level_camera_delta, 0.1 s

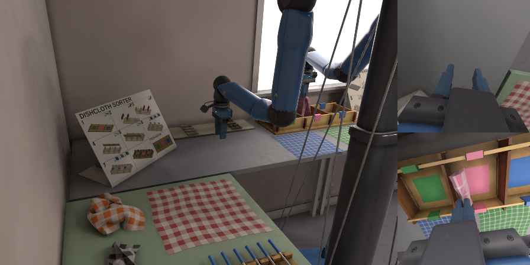R 585 460 1676, 0 100 0, 95 0 32, 3. L 98 527 1269, 0 100 0, 33 0 -94, 40. Base. Camera 629, 0 38 93, 100 0 0

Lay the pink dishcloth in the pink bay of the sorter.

R491514495500500501497 L500500500 B500500500
